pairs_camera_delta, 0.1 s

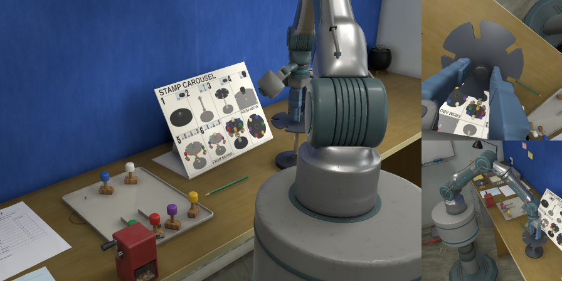R 267 -75 1496, 2 90 43, -57 36 -74, 41. Base. Camera 755, -1 -90 -43

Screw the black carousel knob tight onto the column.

position x=+8 y=+1 z=-2 rotation rx=-0.5 ry=-23.7 rz=-11.3 | base forward=+0 left=+0 turn_left=+0.0
